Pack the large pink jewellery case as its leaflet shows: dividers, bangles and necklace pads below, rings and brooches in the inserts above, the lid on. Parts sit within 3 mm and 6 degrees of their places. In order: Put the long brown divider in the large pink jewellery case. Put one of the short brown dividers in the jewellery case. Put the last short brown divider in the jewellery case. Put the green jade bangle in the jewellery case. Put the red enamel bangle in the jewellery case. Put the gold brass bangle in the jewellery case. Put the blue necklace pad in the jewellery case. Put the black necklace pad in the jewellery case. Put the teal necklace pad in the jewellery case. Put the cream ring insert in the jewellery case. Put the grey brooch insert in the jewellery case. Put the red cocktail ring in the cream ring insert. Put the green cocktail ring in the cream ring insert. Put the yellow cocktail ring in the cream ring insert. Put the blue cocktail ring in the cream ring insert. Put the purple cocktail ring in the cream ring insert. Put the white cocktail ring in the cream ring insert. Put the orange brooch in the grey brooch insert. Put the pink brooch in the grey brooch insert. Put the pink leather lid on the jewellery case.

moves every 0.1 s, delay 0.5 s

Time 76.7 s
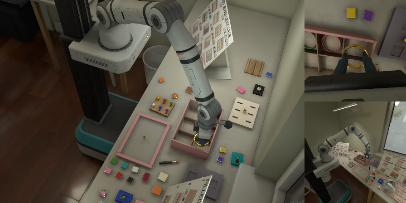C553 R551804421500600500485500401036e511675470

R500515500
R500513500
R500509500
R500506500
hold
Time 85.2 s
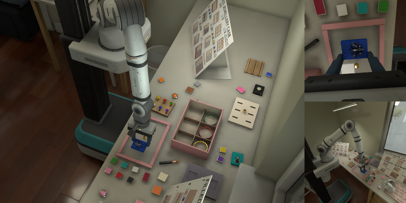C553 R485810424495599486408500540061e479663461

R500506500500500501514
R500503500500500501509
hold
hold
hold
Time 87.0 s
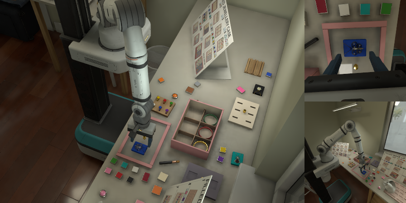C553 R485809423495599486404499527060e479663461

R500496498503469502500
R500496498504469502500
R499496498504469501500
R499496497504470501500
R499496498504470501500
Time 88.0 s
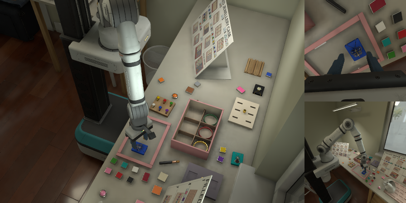C553 R484804420500600495434496425056e474661461

hold
hold
hold
hold
R500507500
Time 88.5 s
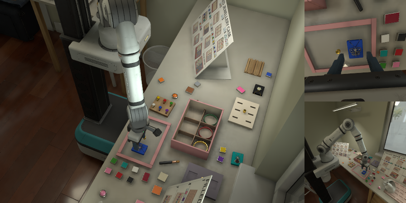C553 R484803420500600500460500408056e473661461

R499515500
R499523499
R500525499
R500521500
R500514500
R500507500
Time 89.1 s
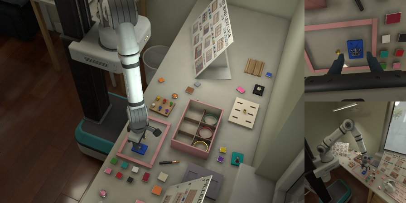C553 R483807420500600500460500408056e474663459

R500502500
hold
R500499500500500500481
hold
R500500500
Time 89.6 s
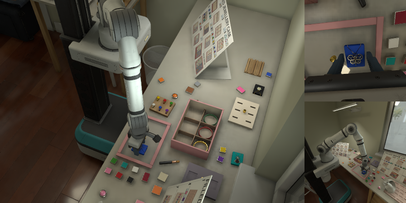C553 R483816420500600500460500408056e475671454

hold
hold
hold
hold
hold
R500492500
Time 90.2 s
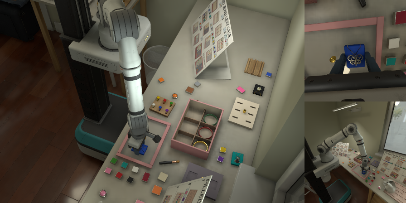C553 R483816420500600500460500408047e475671455

R500482500
R503467502
R508456507
R522457516501500500500
R536467526
R545480532
R549490535501500500500
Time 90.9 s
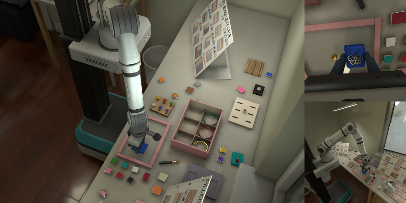C553 R484808420500600500460500408047e474665458

R550496536
R550499536502500499500
R550500536
R550501535
R550502535
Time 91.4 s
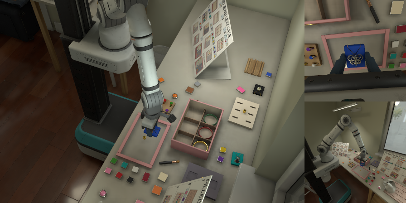C553 R503793433500600500460500408047e484652473

R550503535501500499500
R546506532
R539512528
R527522518501500499500
R515531510
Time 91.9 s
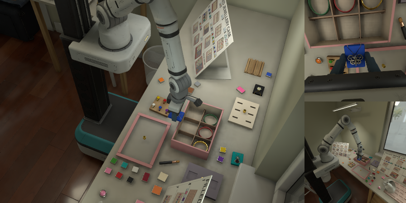C553 R530793452500600502460502408047e501652484

R506529503
R501521501
R500511500
hold
hold
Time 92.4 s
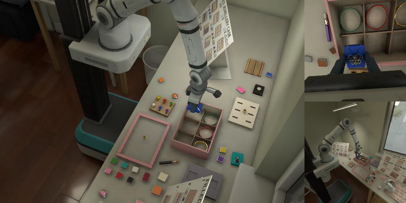C553 R548802464501600503460503408047e515659489

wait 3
R499501500
R499502501
R499504501
R500505501
R500505501
R501506501
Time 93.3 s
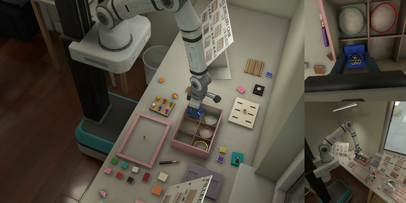C553 R549808465501600503460504408047e518664487

R501511501
R501516501
R501515501
R501510500500500500514
R500505500
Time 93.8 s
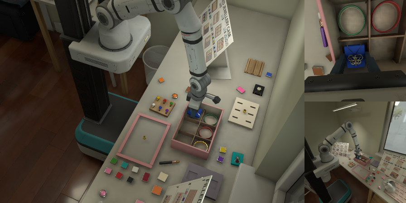C553 R548811465501600503460504408047e519666486

hold
hold
R500501502500500500496
hold
hold
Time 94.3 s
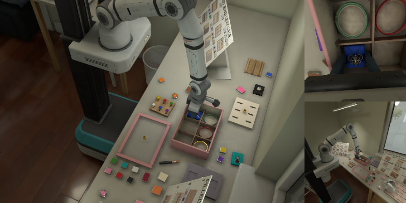C553 R549817465501600503460504408051e522671484

hold
hold
hold
hold
R500494500
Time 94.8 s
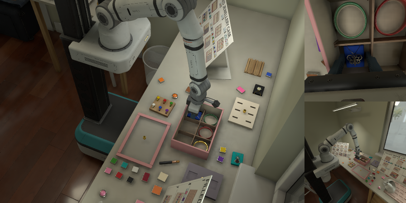C553 R549817465501600503460504408049e522671484

R500487500
R499478499
R499471498
R500463499
R504460501500503500529
R515469507500513500500
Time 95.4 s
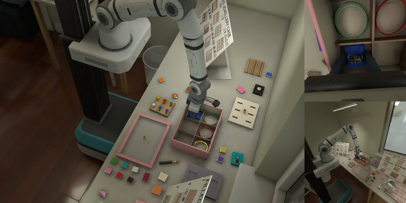C553 R549815465501600503460504408049e521669485

R526483513500523501500
R533494516500529501500
R534498517500532501500
R534500517500533501500
R534501517500534501500
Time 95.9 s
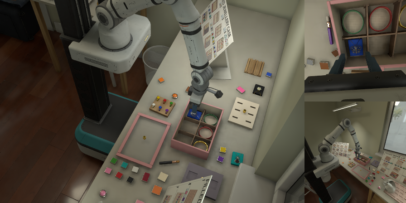C553 R551797466502600503453504412059e514657492

R535502518500534501500
R534503517500534500500
R534503517499534500500
R534503517499534501500
R535503517499533501500
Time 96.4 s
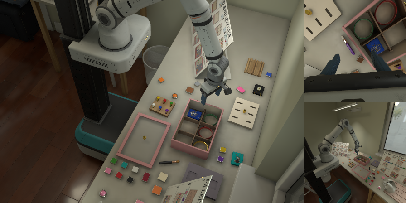C553 R571796476501600502409502458078e523660500

R535503517499532501500
R537503519499527500500
R541503522500519500500
R548504525500510500500
R554505527
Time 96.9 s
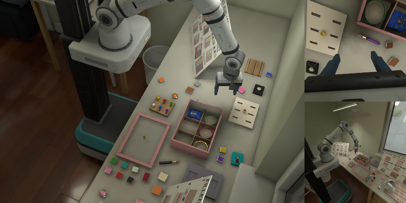C553 R588797484500600501401500513078e532667507

R555506527
R550505525
R537503519
R524502512
R511500505
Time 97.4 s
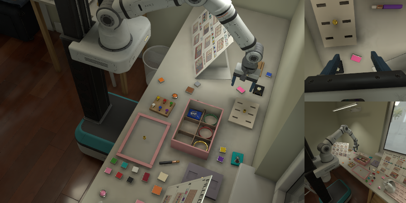C553 R612800496499600500409499542078e543681515

R503500502
hold
hold
hold
R501506500
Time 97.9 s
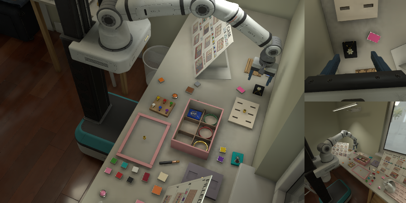C553 R630801505499600500409500542078e549697520

R502513501
R504522503499501499500
R505528504
R503529503500500499500
R502526500
R500518499
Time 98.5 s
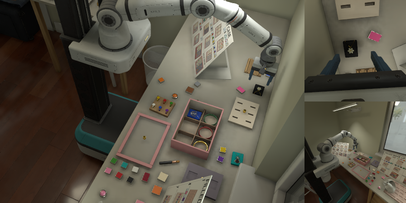C553 R630804505500600500409500542078e550700520

R499512500
R500506500
hold
hold
R500499500500500500460
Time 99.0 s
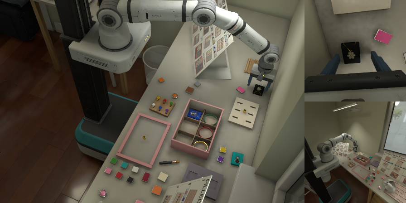C553 R631817506501600500409501542078e552711521

R500499500500500500460
R500499500500500500460
R500499500500500500464
hold
hold
hold
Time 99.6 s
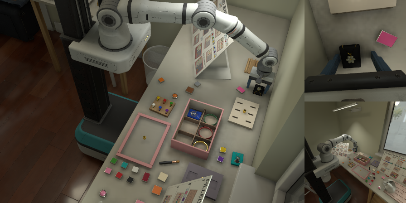C553 R632819506501600500409501542077e552712521

hold
hold
hold
hold
hold
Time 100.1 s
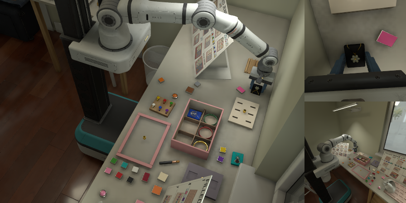C553 R632819506501600500409501542047e552712521

R499500501
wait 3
R500492500
R499481500
R498463499
R494451496
R480451487
R464461477500499500500
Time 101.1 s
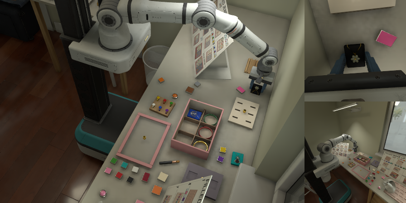C553 R631818506501600500409501542047e552711521

R453474470500494500500
R449486466500487501500
R447495465500479501500
R446499465500474501500
R446500465500471501500
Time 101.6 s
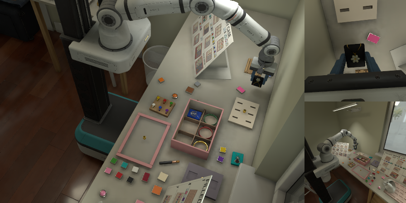C553 R623797501502600499409502542047e546687518

R446500465500471501500
R446500464500471501500
R446499465500471501500
R447499465500471501500
R447500465500471500500
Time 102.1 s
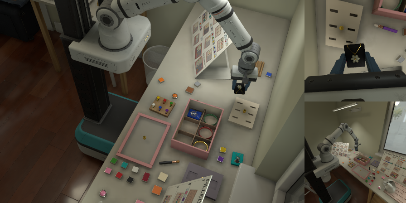C553 R595793483502600500400502504047e533668507

R447501465500471500500
R447502465499471501500
R451505468499473501500
R458510472500475501500
R470521480500477501500
